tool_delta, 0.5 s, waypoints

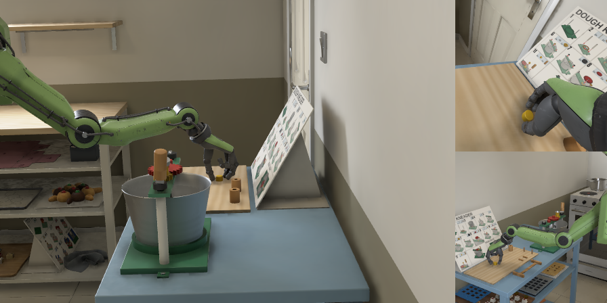R -41 545 1912, 1 100 0, 91 0 42, 30, tips 15 24 125, 24 68 126, 6 69 126, -10 40 66. Base. Camera 571, -1 24 97, 100 3 0

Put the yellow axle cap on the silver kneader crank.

R500500500500500499481t500508500i500489500m500489500r500500500 B500500501
